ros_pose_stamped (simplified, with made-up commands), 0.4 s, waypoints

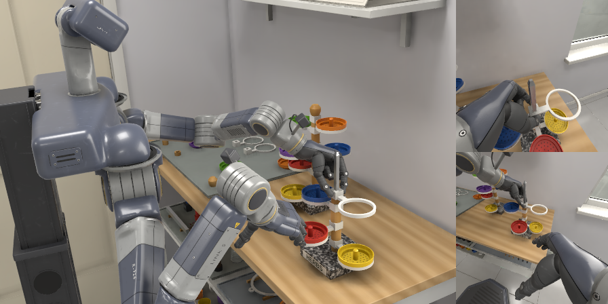R 322 -292 1072, -13 48 -87, 99 12 -8, 96, tips 15 -12 123, 21 106 124, 4 106 125, -13 107 122, -28 104 102. L 566 -142 1056, 6 -52 -85, -99 -13 1, 11, tips 15 -28 124, 15 -63 125, 7 -45 63, -10 -43 56, -22 -42 51. Base. Camera -12 -1152 1631, 28 89 -37, 94 -32 -7
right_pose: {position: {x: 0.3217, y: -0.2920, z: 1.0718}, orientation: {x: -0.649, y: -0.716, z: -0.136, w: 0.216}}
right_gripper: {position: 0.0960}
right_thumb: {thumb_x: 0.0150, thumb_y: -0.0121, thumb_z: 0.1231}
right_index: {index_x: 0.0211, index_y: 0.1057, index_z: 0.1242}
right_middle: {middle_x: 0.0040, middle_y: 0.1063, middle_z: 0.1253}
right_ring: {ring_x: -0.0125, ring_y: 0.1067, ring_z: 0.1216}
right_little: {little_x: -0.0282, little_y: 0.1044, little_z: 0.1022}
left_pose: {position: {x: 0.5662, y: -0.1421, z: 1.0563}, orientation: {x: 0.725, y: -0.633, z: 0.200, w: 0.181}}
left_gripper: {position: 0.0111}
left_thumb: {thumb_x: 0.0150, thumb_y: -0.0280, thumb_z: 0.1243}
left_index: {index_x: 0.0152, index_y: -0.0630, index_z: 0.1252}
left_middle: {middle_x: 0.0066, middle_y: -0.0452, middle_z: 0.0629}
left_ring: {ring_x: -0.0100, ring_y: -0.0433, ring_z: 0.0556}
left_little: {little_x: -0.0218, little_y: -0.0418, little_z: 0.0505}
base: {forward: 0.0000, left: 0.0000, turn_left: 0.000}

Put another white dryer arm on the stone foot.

right_pose: {position: {x: 0.3219, y: -0.2920, z: 1.0718}, orientation: {x: -0.649, y: -0.716, z: -0.136, w: 0.216}}
right_thumb: {thumb_x: 0.0149, thumb_y: -0.0120, thumb_z: 0.1231}
left_pose: {position: {x: 0.5628, y: -0.1179, z: 1.0743}, orientation: {x: 0.725, y: -0.633, z: 0.200, w: 0.182}}
left_gripper: {position: 0.0142}
left_thumb: {thumb_x: 0.0149, thumb_y: -0.0273, thumb_z: 0.1243}
left_index: {index_x: 0.0152, index_y: -0.0644, index_z: 0.1242}
left_middle: {middle_x: 0.0065, middle_y: -0.0453, middle_z: 0.0631}
left_ring: {ring_x: -0.0102, ring_y: -0.0436, ring_z: 0.0555}
left_little: {little_x: -0.0214, little_y: -0.0418, little_z: 0.0505}
base: {forward: 0.0001, left: 0.0002, turn_left: 0.000}
